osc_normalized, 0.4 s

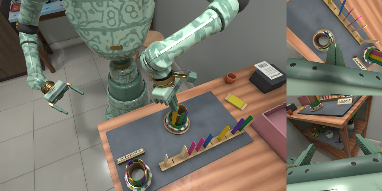R 324 -242 847, 50 80 -33, 83 -55 -6, 110. L 509 201 996, 25 31 -92, 78 -63 0, 0. Base. Camera 803 70 1495, -59 4 -81, 12 99 -4

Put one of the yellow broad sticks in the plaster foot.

[0.000, 0.000, 0.000, 0.000, 0.000, 0.000, -1.00, -0.013, 0.004, -0.002, 0.003, 0.003, 0.015, 0.99, 0.000, 0.000, 0.000]
